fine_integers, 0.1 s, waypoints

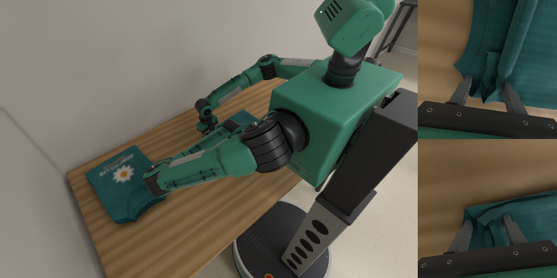R 553 77 19, -1 -12 -99, 0 -99 12, 56. L 350 83 19, 1 -11 -99, -1 -99 11, 56. Base. Camera -149 592 884, 57 -41 -72, -62 -78 -5
55302,7699,1859,30169,-11,-78,5630,34976,8299,1903,30264,-165,87,5565,0,0,0

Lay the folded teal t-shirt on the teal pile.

55269,7364,1564,30302,-25,-54,4629,35022,7888,1733,30417,-156,152,4565,-3,-36,3
